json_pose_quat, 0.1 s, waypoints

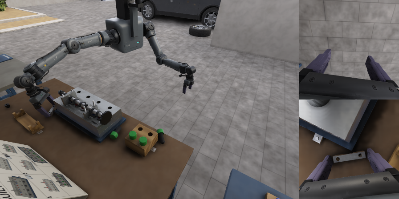R 270 -864 880, 24 24 -94, 71 -71 0, 94. L 615 183 667, 0 0 -100, 0 100 0, 94. Base. Camera 1196 -1005 1526, -53 59 -61, 74 67 1
{"right": {"position": [0.270, -0.864, 0.880], "rotation": [0.064, -0.910, -0.376, -0.161], "gripper": 0.094}, "left": {"position": [0.615, 0.183, 0.667], "rotation": [0.000, 0.000, 1.000, 0.000], "gripper": 0.094}, "base": [0.000, 0.000, 0.000]}

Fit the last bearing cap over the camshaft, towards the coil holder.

{"right": {"rotation": [0.064, -0.912, -0.373, -0.159], "gripper": 0.054}, "left": {"position": [0.614, 0.183, 0.667]}}
